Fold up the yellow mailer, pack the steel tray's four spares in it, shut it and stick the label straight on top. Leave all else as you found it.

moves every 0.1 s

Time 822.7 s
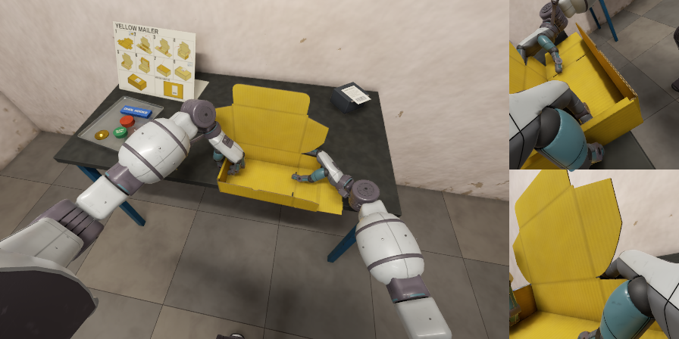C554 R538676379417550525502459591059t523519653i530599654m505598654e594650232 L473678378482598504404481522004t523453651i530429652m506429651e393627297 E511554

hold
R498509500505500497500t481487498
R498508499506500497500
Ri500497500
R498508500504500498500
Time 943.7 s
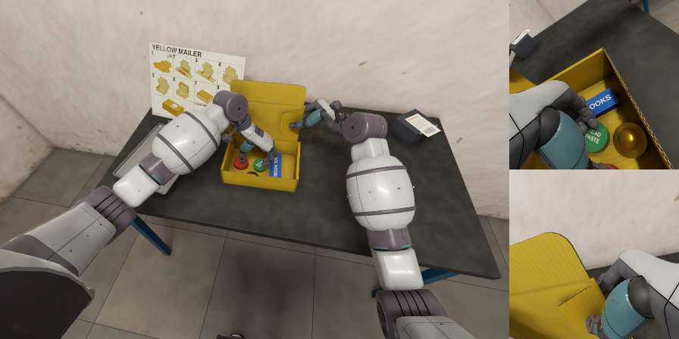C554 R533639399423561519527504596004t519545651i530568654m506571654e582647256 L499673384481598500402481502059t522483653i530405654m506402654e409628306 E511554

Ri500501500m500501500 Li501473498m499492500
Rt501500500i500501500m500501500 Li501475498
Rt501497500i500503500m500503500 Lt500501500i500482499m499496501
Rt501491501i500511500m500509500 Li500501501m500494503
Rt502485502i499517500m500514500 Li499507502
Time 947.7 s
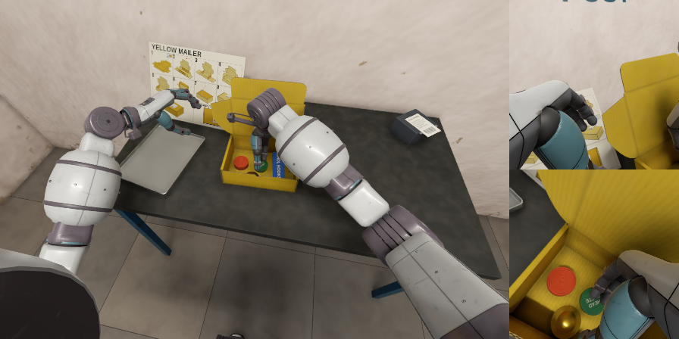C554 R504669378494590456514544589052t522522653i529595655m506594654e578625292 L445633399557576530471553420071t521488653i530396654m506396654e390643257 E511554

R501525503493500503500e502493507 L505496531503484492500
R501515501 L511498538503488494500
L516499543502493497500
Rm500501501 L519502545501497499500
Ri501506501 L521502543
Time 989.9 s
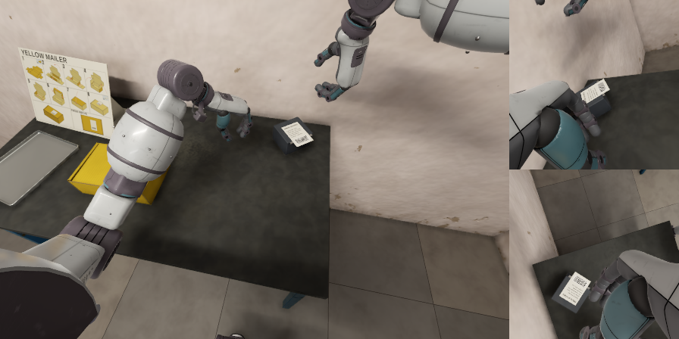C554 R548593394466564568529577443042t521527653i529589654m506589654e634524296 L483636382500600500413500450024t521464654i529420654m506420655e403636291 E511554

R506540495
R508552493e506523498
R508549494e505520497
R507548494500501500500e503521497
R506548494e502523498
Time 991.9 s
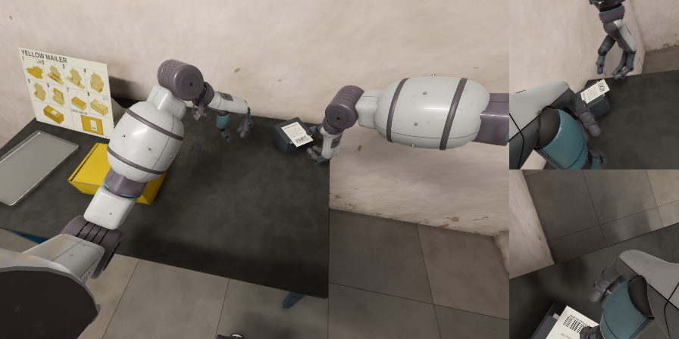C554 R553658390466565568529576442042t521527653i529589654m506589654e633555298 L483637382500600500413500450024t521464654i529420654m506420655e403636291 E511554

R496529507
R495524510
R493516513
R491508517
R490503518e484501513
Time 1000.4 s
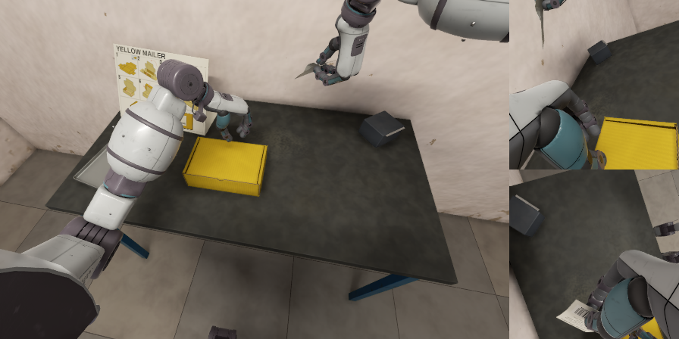C554 R548590399466565568529576442000t522548653i530564654m506564654e634523299 L483636382500600500413500450024t521464654i529420654m506420655e406636291 E511554

B490533500
B491532499
B491530499
B492527500
B493524500
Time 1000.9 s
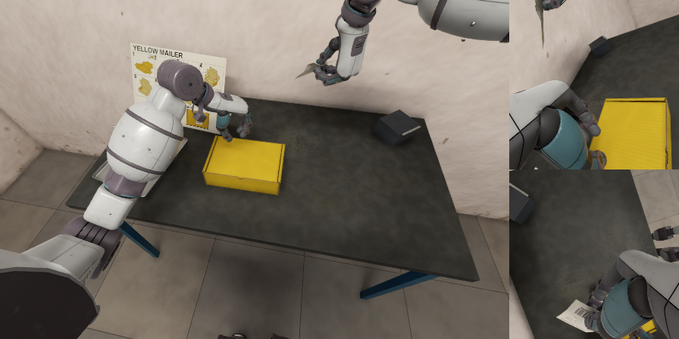C554 R548590399466565568529576442000t522548653i530564654m506564654e633523298 L483636382500600500413500450024t521464654i529420654m506420655e405636291 E511554

B494522500
B494520499
B494518500
B495515500
B497512500
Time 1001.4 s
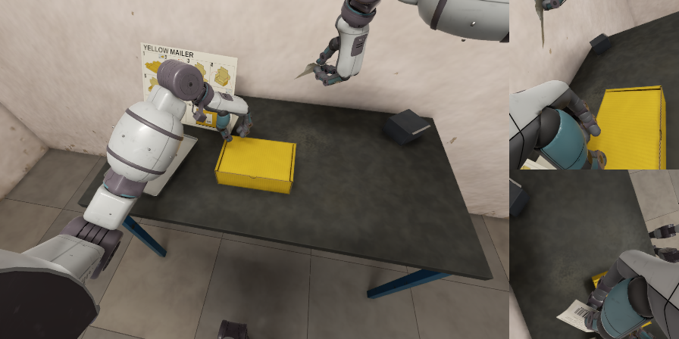C554 R548589399466565568529576442000t522548653i530564654m506564654e633523299 L483636382500600500413500450024t521464654i529420654m506420655e404636291 E511554

B498509499
B498506500
hold
hold
hold
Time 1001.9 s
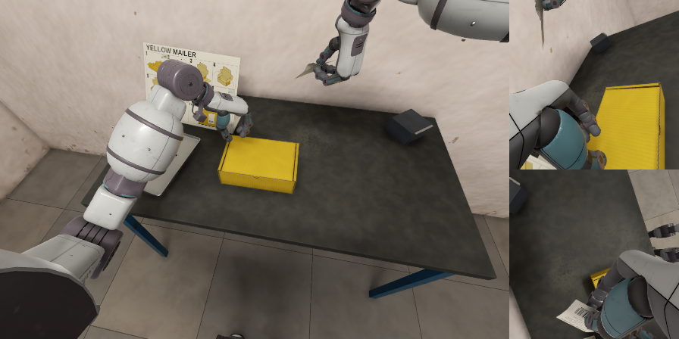C554 R548589399466565569529576442000t522548653i530564654m506564654e631523299 L483636382500600500413500450024t521464654i529420654m506420655e403636291 E511554

hold
hold
hold
hold
hold
hold
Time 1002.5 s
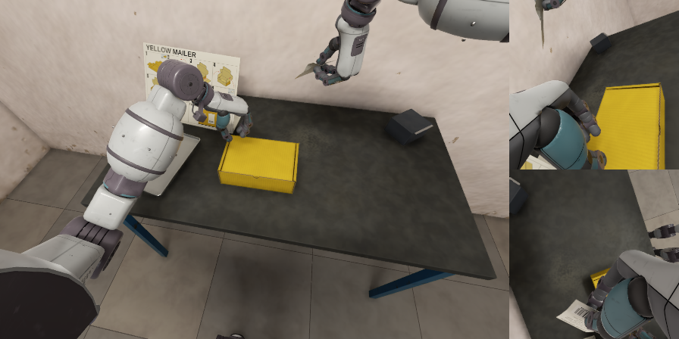C554 R548590399466565568528576442000t522548653i530564654m506564654e632523298 L483636382500600500413500450024t521464654i529420654m506420655e403636291 E511554

R480506488502508500500 L496508516t500496500i500502501m500504500
R459511476504515501500 L492516532t500494500i500505501m500506500
R447514470505518501500 L489520540i500509501
R448513471505519501500e474495521 L489519537t500495500i500506500m500506500
R449514470505519501500e468495524 L493511524t500499499i500503499m500501499
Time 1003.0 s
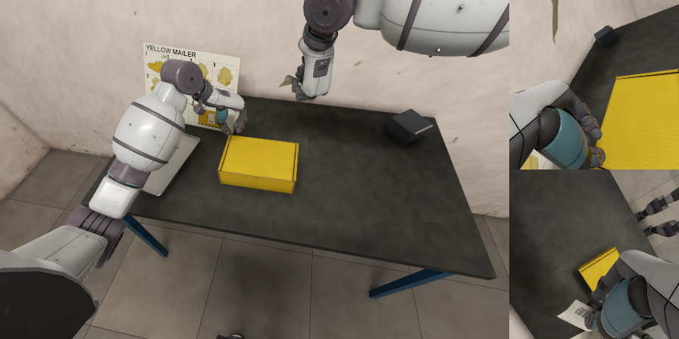C554 R530594388484559579514581442000t522548653i530564654m506564654e624522305 L480643396500600500413500450012t522459654i529427655m506426655e405633296 E511554

R450515470505518501500 Lt500491497i500506497m500504498
R452518471505518502500 Lt500499500i500502500m500502500
R454524473505518502500 L500500499t500497500i500502500m500501500
R461535478504515501500 Lt501489496i500508497m500504498
R470545483502511501500e464524520 Lt503475490i500517493m501509496
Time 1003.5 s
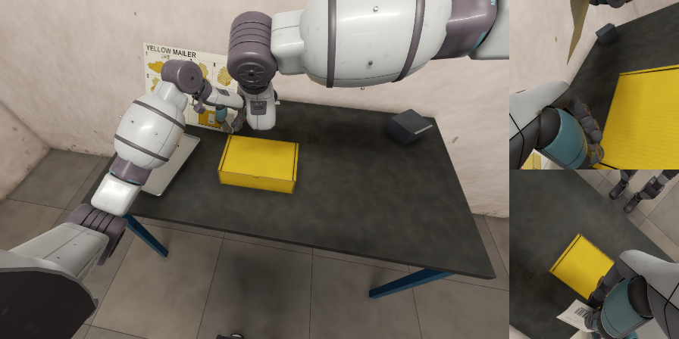C554 R507606375510551585495586449000t522548653i530564654m506564654e602527320 L479645398500600500413500450001t522452652i529432654m506429654e406633298 E511554

R482552490501506501500 Lt500502501i500498501m500499501
R493554496501503501500 Lt500504502i500498501m500497502
R499555498 Lt500506502i500498501
R501552499 Lt500504502i500497501
R500533500
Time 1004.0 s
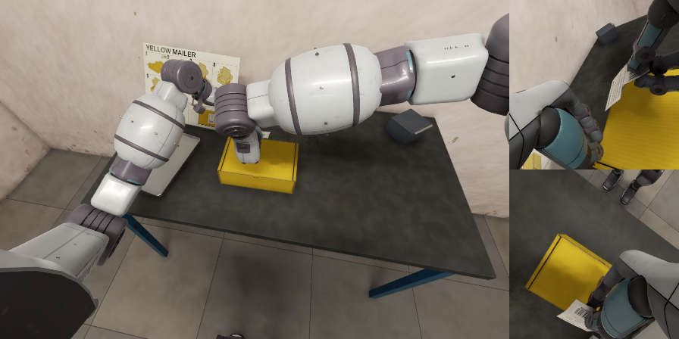C554 R502634372515550585491587451000t522548653i530564654m506564654e593544324 L479644398500600500413500450002t522453652i530431654m506430654e405633297 E511554

R500512500 Lt500502501
hold
hold
hold
hold
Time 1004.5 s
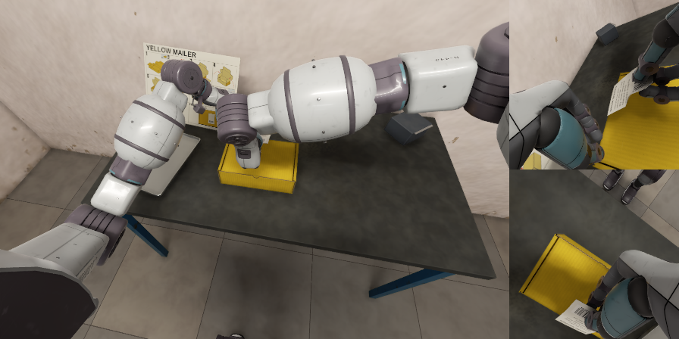C554 R502637372515550586491587451000t522548653i530564654m506564654e593546324 L479645398500600500413500450005t521455653i530429655m506430654e406633297 E511554

R500500501
L500499501
hold
hold
hold
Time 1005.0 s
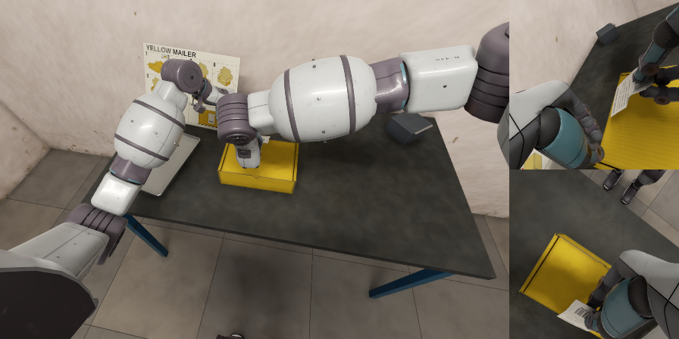C554 R502637372515550585491587451000t522548653i530564654m506564654e593546324 L479644398500600500413500450005t521455653i530429655m506430654e406633297 E511554

R503509501
R505519501500501501500
R506524501500501502500e503512498
R505522500500501502500
R503518499
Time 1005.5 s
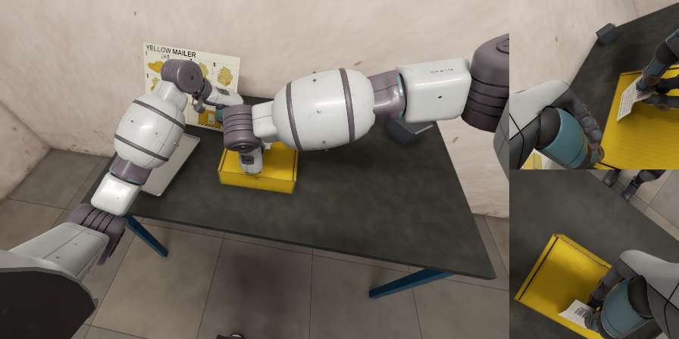C554 R504645373515550585489587451000t522548653i530564654m506564654e594551323 L479644398500600500413500450005t521455653i530429655m506430654e406633297 E511554

R501518495
R499516495
R499515495
R499514494t499509497m501497499
R499513494
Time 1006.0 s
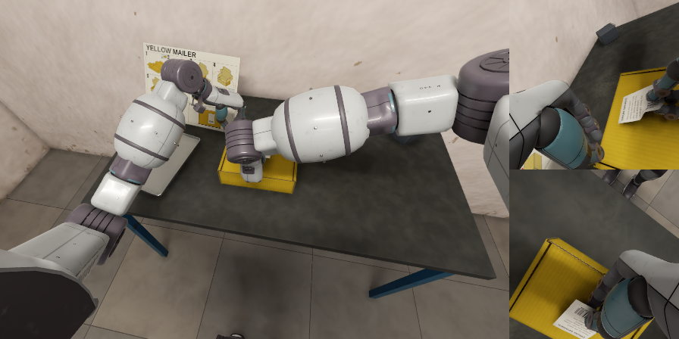C554 R504654370515550585489586451000t522548653i530564654m506564654e594557323 L479644398500600500413500450005t521455653i530429655m506430654e406633297 E511554

R499508496
R500503499
hold
hold
L516504493
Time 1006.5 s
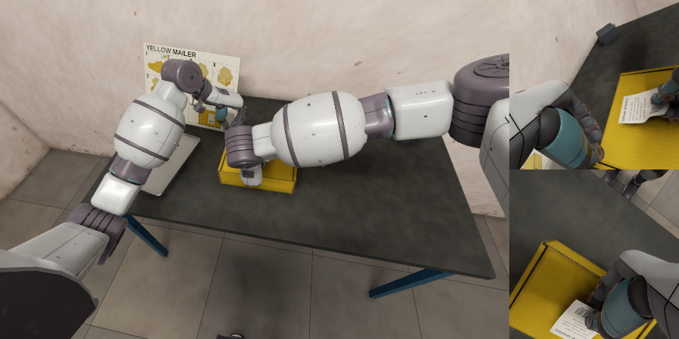C554 R504656369515550585489586451000t521548653i530564654m506564654e593558322 L479644398500600500413500450005t521455653i530429655m506430654e406633297 E511554

L532508487499500501500
L541510484
L541508484e524511497
L540510484500500501500
L536512485
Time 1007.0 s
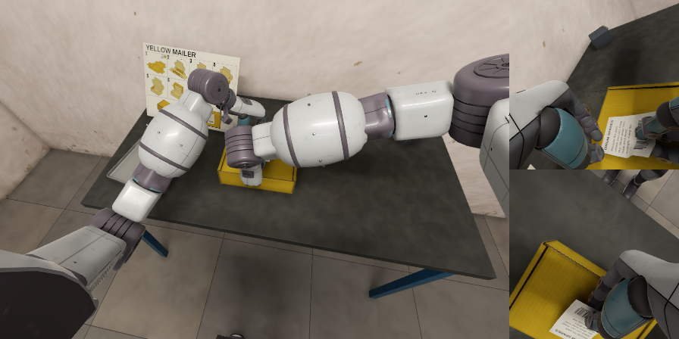C554 R504656369515550585489586451000t521548653i530564654m506564654e593558322 L498649391498600499413498450005t521455653i530429655m506430654e416637296 E511554

L525515490
L515520494499500500500
L506523497
L502521499
L500513500
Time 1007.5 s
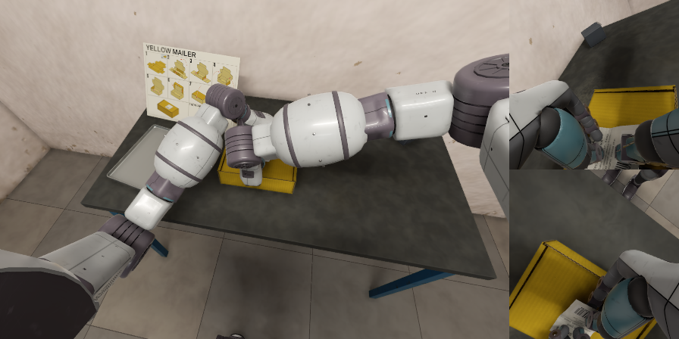C554 R504656369515550585489586451000t521548653i530564654m506564654e593558322 L506659387497600498414497450005t521455653i530429655m506430654e420640293 E511554

Rt501509497
hold
hold
Rt500506498i500496499 L499504500
R500499500t500502500i500499500m500499500
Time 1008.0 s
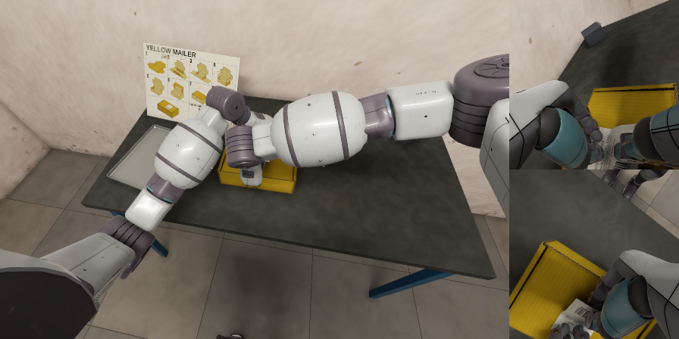C554 R504656369515550585489586451000t522548653i530564654m506564654e594558322 L506660388498600499414498450004t521454653i530431654m506430654e420641293 E511554

R500497501t500499500i500501500m500501500 L499505499i501498501
R500497501 L500506500
R500497501t500499500i500501500m500501500 Li501497501
R500497500t500499500i500501500m500501500 L499506499t500501500i500497501
R500496500t500497500i500503500m500503500 Li500496501
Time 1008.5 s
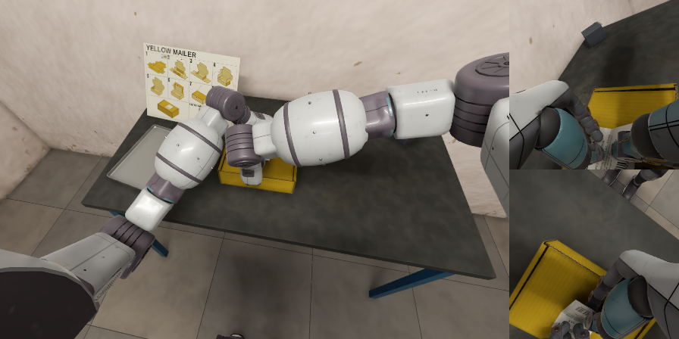C554 R504655370515550585489586451000t522546653i530567655m506567655e594558323 L506660388498600499414498450004t522455653i530431654m506430654e420641293 E511554

Rt500493500i500511500m500510500
Rt500489500i500516500m500512498
Rt500488500i500518498m500518499 Li500496501
Ri499513497m500514498 Lm500499501
Rt500497500i500503499 Li500495501
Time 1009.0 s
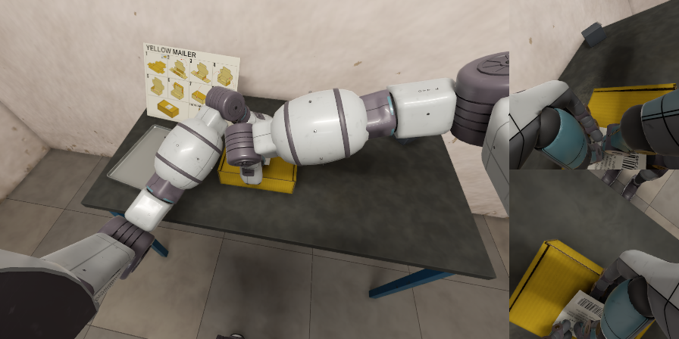C554 R504654370515550585489587451028t521535653i530585654m506583654e594557323 L506660388498600499414498450004t521455653i530430654m506430654e420641293 E511554

R499500497i500497501
R498499489500500500500i500495502 Li500495502
R496498481m499503500
R495498475 L500506500
R494499473i500498500m499501501
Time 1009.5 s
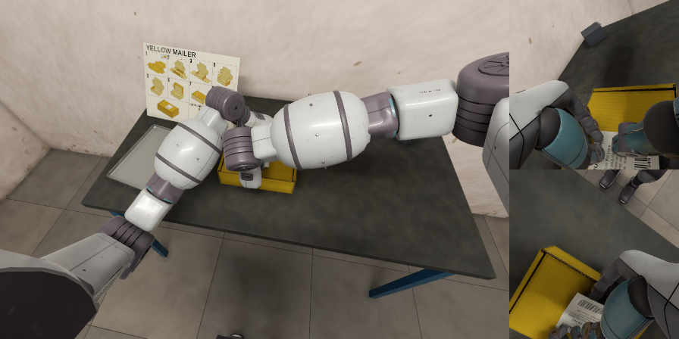C554 R503653364515550585488587451031t522533653i530583655m506587654e594557322 L506660388498600499413498450005t522455653i530431654m506430654e420641293 E511554

R494499472i500499500m500500501 Lt499500500i500494502
R495499474m500497500
R496499482m500495499
Rm500496500
Rm500496500 Lt500499500
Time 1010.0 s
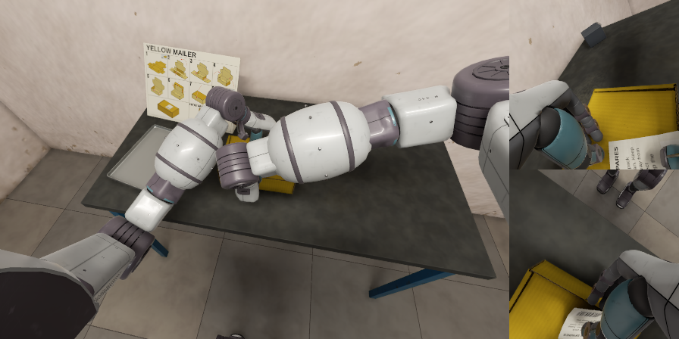C554 R502653354515550585489587452030t522533653i530582655m506585654e594559323 L506660388498600499413498450005t521456653i530430655m506430654e420641293 E511554

Rm500497500
Li500494501m499498501
hold
R500501501
Li500494502
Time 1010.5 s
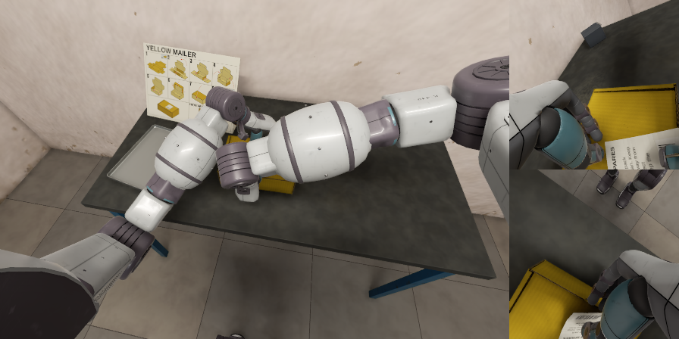C554 R502653354515550585489587451028t522533653i530582655m506582654e594559323 L506660388498600499413498450004t521455653i530429654m505430654e420641293 E511554

hold
hold
R500501501 L499497501m500497501
L499488501
Rm501500500 L500479504i500498500m501499500
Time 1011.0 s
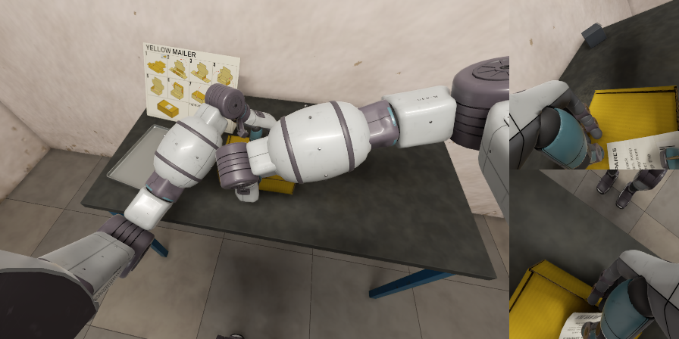C554 R501653354515550585489587451028t522533653i530582655m506582654e594559322 L506656388498600499413497450008t521455653i530424656m505427655e420640293 E511554

L501475505500499500500i500504499m501502500
Rm500501500 L501475505i500505499m500502499
Rm500501500 L501477506i500504499
L501484505
hold
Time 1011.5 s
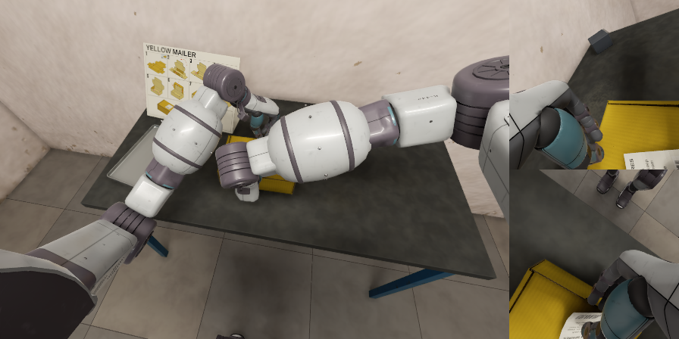C554 R501653354515550585489587451029t522533653i530582655m506583654e594559322 L506645391498600499414498449005t521455653i530429655m505429654e421636300 E511554

L500501500
hold
hold
Rm499500500
hold
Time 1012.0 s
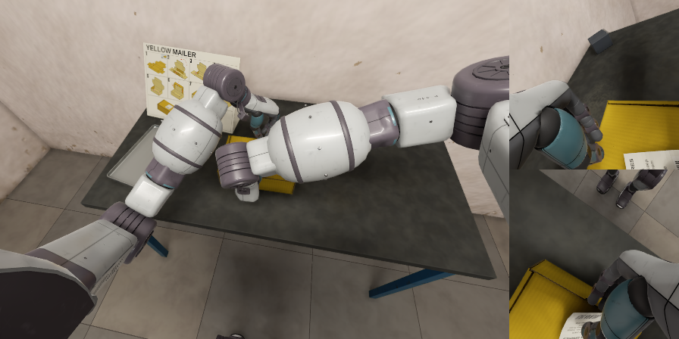C554 R501653354515550585489587451029t522533653i530582655m506583654e594559322 L506645391498600499414498449005t521455653i530429655m505429654e421636300 E511554

L499502500
hold
hold
hold
Rt500499500i500499500
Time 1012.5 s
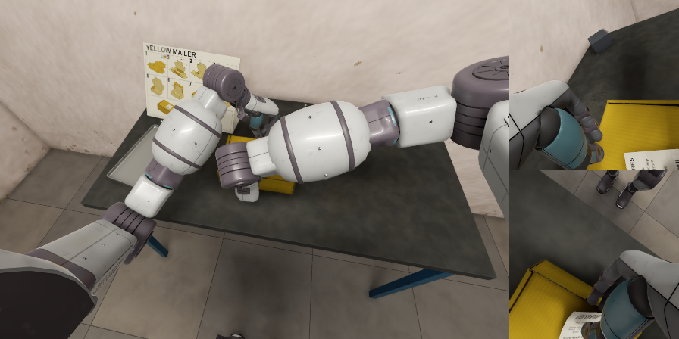C554 R501653354515550585489587451029t522533653i530582655m505583654e594559322 L506646391498600498414498449005t521455653i530429655m505429654e421636300 E511554

R500501501t500503500i500496500
R500502501t500504500i500494500
R500502502i500494500
Rt500503500i500494500
R500501501t500503500i500494500
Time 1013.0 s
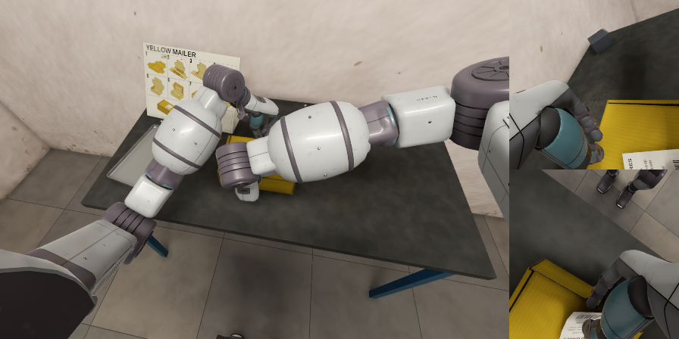C554 R502653355515550585489587451021t522538653i529575655m505583654e593559322 L506646391498600498414497449005t521455653i530429655m505429654e421636300 E511554

Rt500503500i500494500e499497501
Rt500503500i500494499
Rt499503500i500494499
Rt499503500i500495500
Rt500503500i500496500
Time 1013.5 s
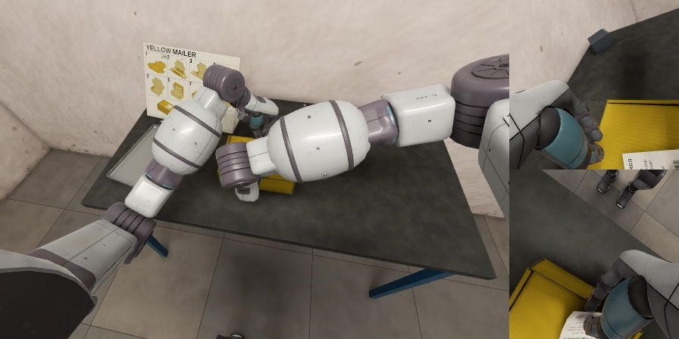C554 R501654355515550585489587451012t521542653i529566655m505583654e593558322 L506646391498600498414497449005t521455653i530429655m505429654e421636300 E511554

Rt500503500
Rt500503500
Rt500503500
Rt500503500
Rt500503500
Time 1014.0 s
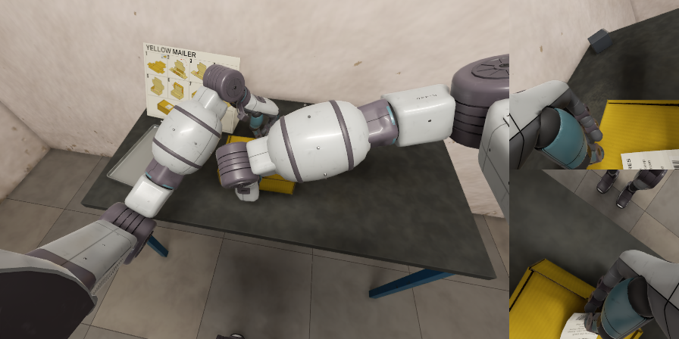C554 R502654355515550585489587451007t522546653i529564654m505583654e593558322 L506646391498600498414497449005t521455653i530429655m505429654e421636300 E511554

Rt500503500
Rt500501500
R500499499t500502499i500498499m501499499
Rt500505498i500496498m501498499
R500500500
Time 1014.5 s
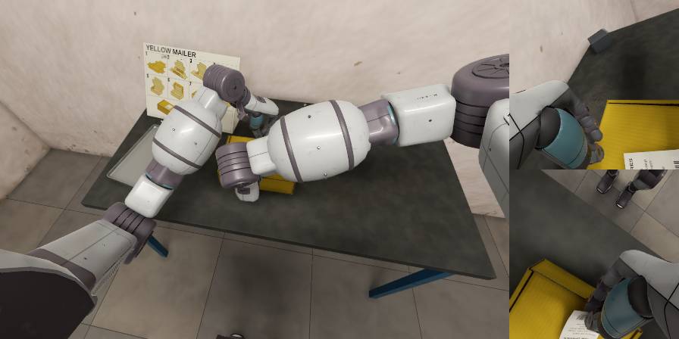C554 R502653355515550585489587451004t522548653i530564654m506582654e593558322 L506646391498600498414497449005t521455653i530429655m505429654e421636300 E511554

Ri500497499
hold
Rm500503499
Rm501503499
hold
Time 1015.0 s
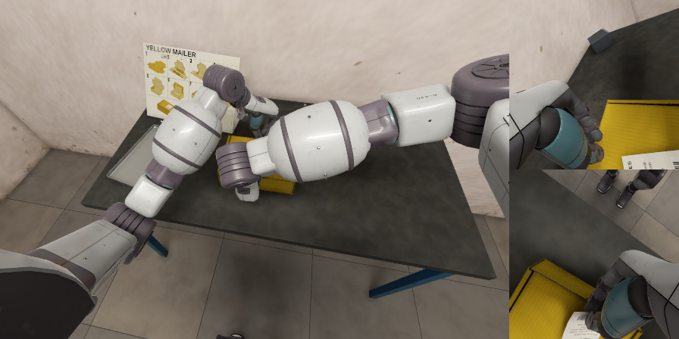C554 R502653355515550585489587451005t521549652i530564654m507584653e593558322 L506646391498600498414497449005t521455653i530429655m505429654e421636300 E511554

Rt501503499m501503499
Rm500503500
Rm499504500
hold
Rm499505501
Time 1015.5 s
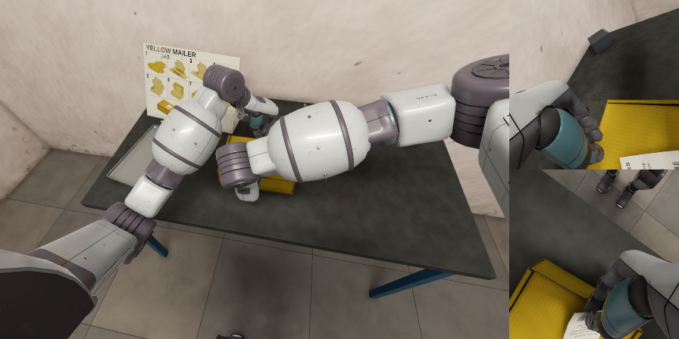C554 R502653355515550585489587451007t521549652i530564654m506589653e593558322 L506646391498600498414497449005t521455653i530429655m505429654e421636300 E511554

Rm500505501
Rm500505501
Rm500504500
Rm500503500
hold
R501495502501503503500 L491499502e497501497
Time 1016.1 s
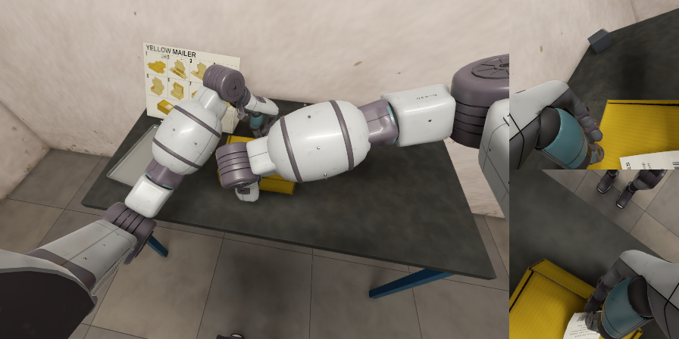C554 R502653355515550585489587451010t521549652i530564654m506595653e593558322 L506646391498600498414497449005t521455653i530429655m505429654e421636300 E511554

R502485506501507507500 L474499505501500500500
R503481510501510510500 L461498508501500499500
R503484513502512512500 L457499509
R504490516502512512500 L457499510500500499500
R506495520502512512500 L457498510
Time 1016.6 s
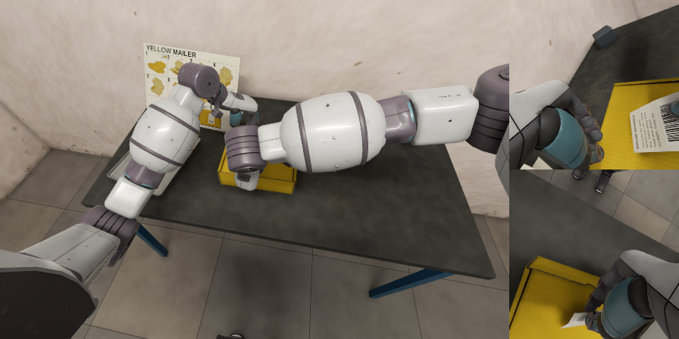C554 R503646360521551583465584458010t521549652i530564654m506595653e601559319 L488645395499600500414499449005t521455653i530429655m505429654e410635297 E511554

R506499522502512512500 L467498508
R506502522502512512500 L484500504500500500500
R505505518502510510500
R504511512502506506500
R501514504501502503500
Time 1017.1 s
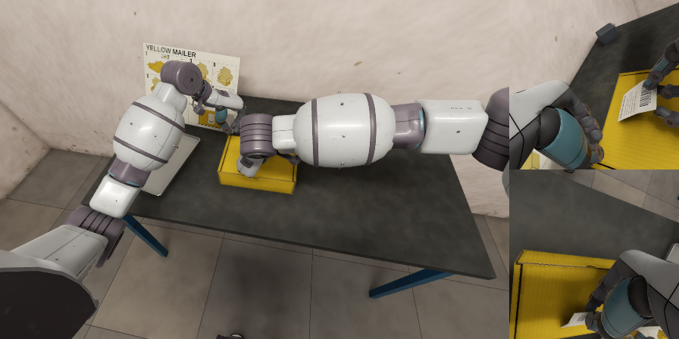C554 R506648369528553580444577468010t521549652i530564654m506595653e607566315 L479645397500600500414500449005t521455653i530429655m505429654e405633296 E511554

R499515498
R499513495
R499514493
R499510495
R499505498
